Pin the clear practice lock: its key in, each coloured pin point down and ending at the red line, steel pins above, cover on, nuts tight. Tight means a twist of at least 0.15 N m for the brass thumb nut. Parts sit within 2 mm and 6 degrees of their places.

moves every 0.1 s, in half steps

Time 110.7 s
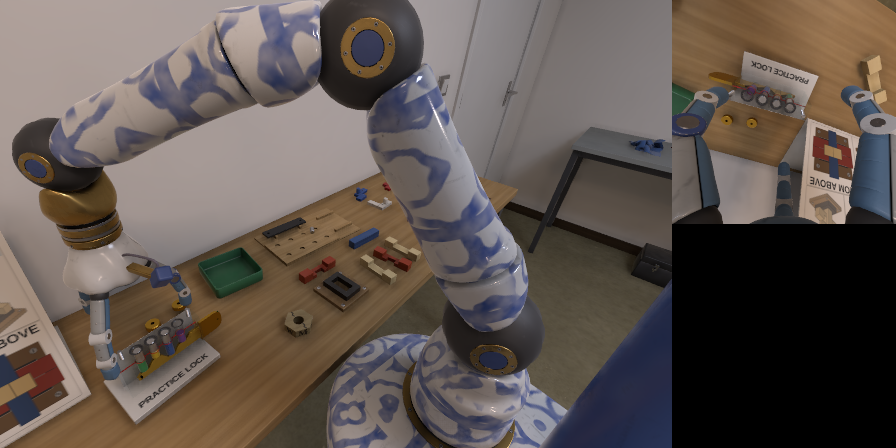C533 R434598329500600500422500437132t500428647i565538647m435537647e510508327

R525512575500538500500t500509500i491494500m509495500
R530514591500548500500t500506500i491494499m509495499
R536516598500552500500t500504500i491495499m509495499
R538516599500554500500t500504500i490495500m510494500
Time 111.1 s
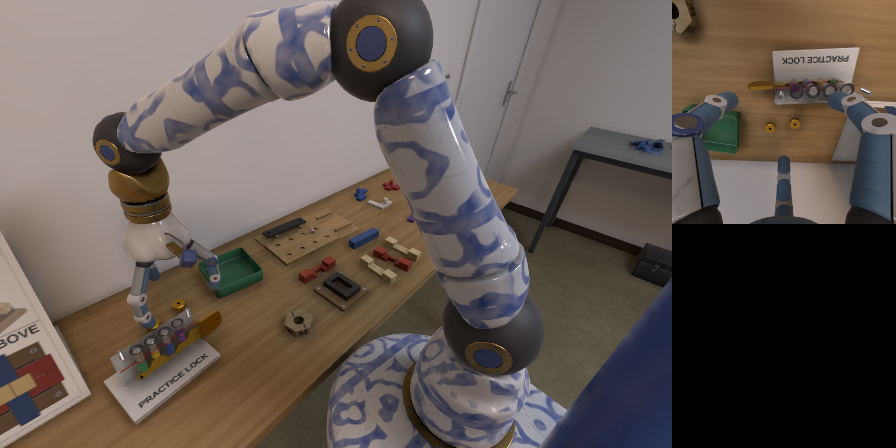C533 R441602349500600499405500470108t500436647i553530646m447531646e514507332

R539516597501554498500t500505500i489494500m511494500
R541516596503552499500t500507500i489494500m511494500
R547516594502554501500t500508500i489494499m510494499
R549516593500554500500t500509500i489494495m510494495
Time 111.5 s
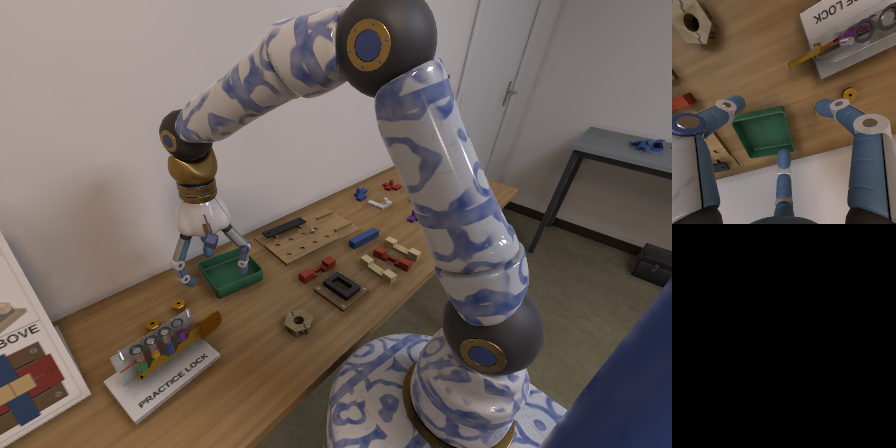C533 R451605371500600500401500511082t500445647i540523646m460523646e516507338

R549516593501552498500t500509500i490494491m510494491
R551516594503554499500t500508500i489493488m511494488
R552516592502554501500t500510496i490494491m510494491e501510522
R553516591500554500500t500511492i491495495m510494495
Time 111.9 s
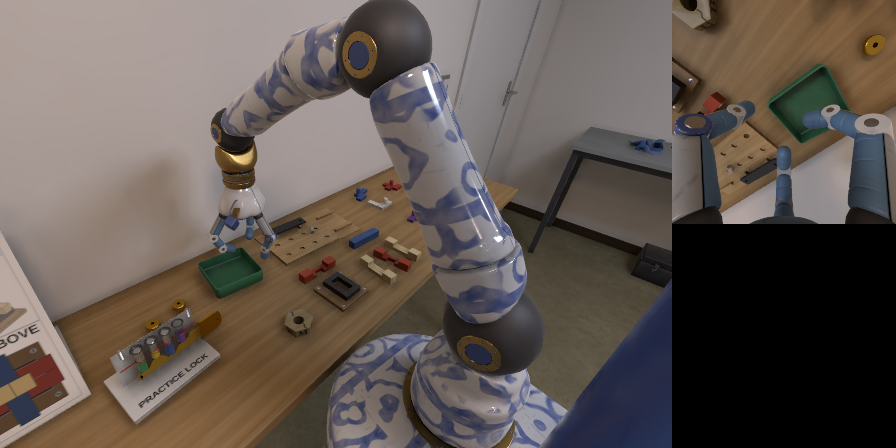C533 R462609392500600499414500550053t500457644i526515633m474515633e516509344

R554516589501552498500t500512489i492495499m509495499
R556516588503552499500t500512490i495497500m505497500
R559516587503554499500t500510494i495497500m505497500
R562516586500554500500t500507497
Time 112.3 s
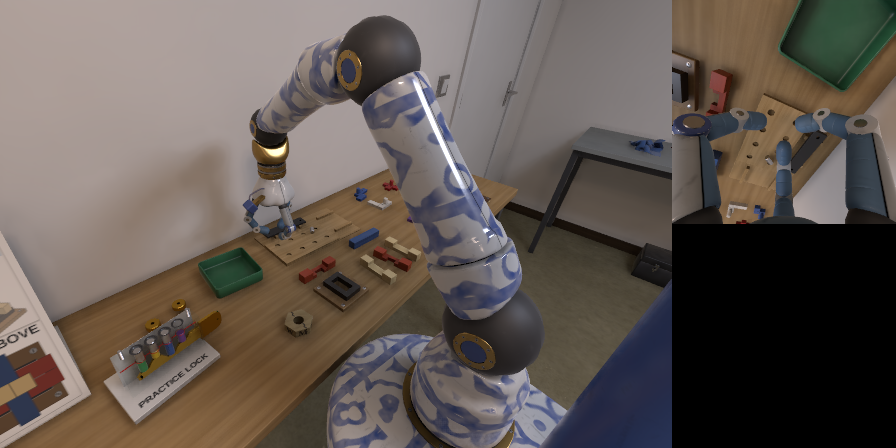C533 R474613412500600500441500581031t500472633i519511633m481511633e516513352

R565516583500552500500t500505499
R569516580503552499500t500505500
R568516578503552499500t500505500
R560518570502546501500t500503499i498499498m502499498
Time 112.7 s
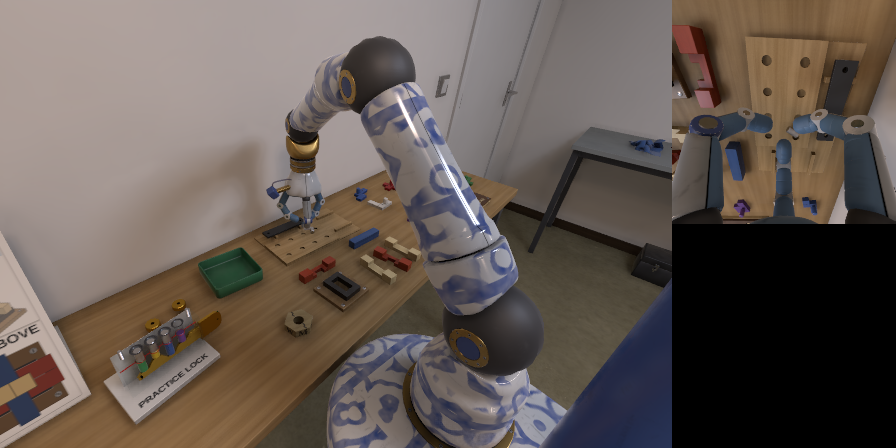C533 R489616430500600499477501597025t500478633i517510633m483510633e518519361

R540526547502530501500t500504498i494497496m506497496
R520528523501516498500t500501500i499500500m501499500
R507518508501506498500i502501502m498501502
Rt500500501
